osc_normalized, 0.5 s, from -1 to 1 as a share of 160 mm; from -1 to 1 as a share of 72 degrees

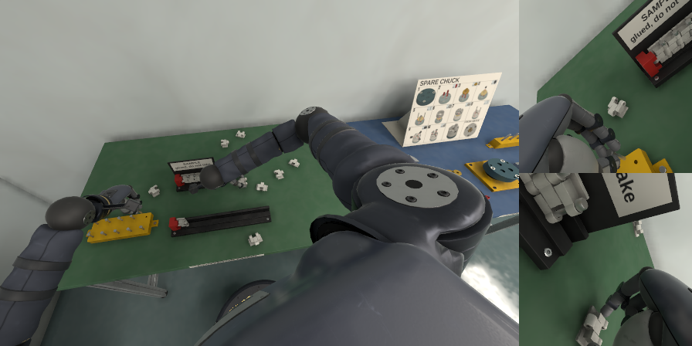R 485 -261 21, -26 -42 -87, 87 -49 -2, 21, tips 15 21 124, 15 69 125, 7 45 62, -10 43 56, -22 42 51. L 569 93 91, 3 3 -100, -87 49 -2, 0, tips 15 -38 124, 24 -54 125, 6 -52 126, -10 -41 60, -22 -40 55. Base. Head -39 54. Camera 108 -46 651, 46 -37 -81, -63 -78 0

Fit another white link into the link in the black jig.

[0.023, 0.011, 0.220, 0.027, 0.163, 0.031, 0.40, 0.001, -0.018, 0.000, 0.000, 0.037, 0.000, 0.000, -0.002, 0.059, 0.004, -0.011, 0.033, 0.002, -0.011, 0.031, 0.000, 0.000, 0.000, 0.000, 0.000, 0.000, 0.99, 0.000, 0.000, 0.000, 0.000, 0.000, 0.000, 0.000, 0.000, 0.000, 0.000, 0.000, 0.000, 0.000, 0.000, 0.000, 0.000, 0.000, 0.000, 0.000, 0.000]
